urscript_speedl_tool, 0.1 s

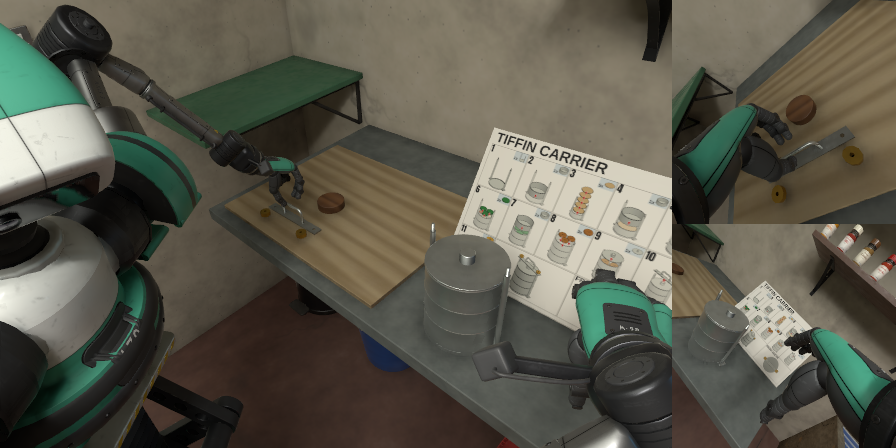R 222 428 320, 14 92 36, 34 -39 86, 96, tips 15 -12 123, 21 106 124, 4 106 125, -13 107 122, -28 104 102. L -181 628 958, 6 100 6, -72 8 -69, 24, tips 15 -27 124, 24 -66 125, 6 -66 125, -10 -40 66, -21 -39 60. Base. Camera 706, -6 60 80, 99 10 0

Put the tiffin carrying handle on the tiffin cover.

speedl(in_tool([0.000, 0.000, 0.000, 0.00, 0.00, 0.00]), a=5) # right
rq_move(0) # right
set_thumb([0.000, 0.000, 0.000]) # right
set_index([0.000, 0.000, 0.000]) # right
set_middle([0.000, 0.000, 0.000]) # right
set_ring([0.000, 0.000, 0.000]) # right
set_little([0.000, 0.000, 0.000]) # right
speedl(in_tool([-0.003, 0.007, 0.051, 0.00, 0.00, 0.00]), a=5) # left
rq_move(192) # left
set_thumb([0.000, 0.000, 0.000]) # left
set_index([0.000, 0.000, 0.000]) # left
set_middle([0.000, 0.000, 0.000]) # left
set_ring([0.000, 0.000, 0.000]) # left
set_little([0.000, 0.000, 0.000]) # left
set_base([0.000, 0.000, 0.00])
